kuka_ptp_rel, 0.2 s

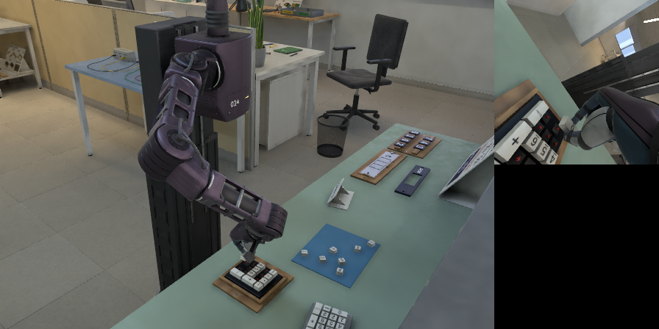R joints 70 62 -111 96 115 -74 -155, 304 -252 821, 2 31 -95, -99 14 3, 5, tips 12 26 105, 13 51 106, 5 36 60, -8 34 53, -18 33 48. Torso joints 711. Base. Camera 735 -940 1502, -47 75 -47, 85 53 1

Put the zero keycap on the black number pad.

PTP_REL {A1 -0.39, A2 0.24, A3 0.06, A4 0.02, A5 -0.09, A6 0.39, A7 -0.32}
GRIP(0.0)
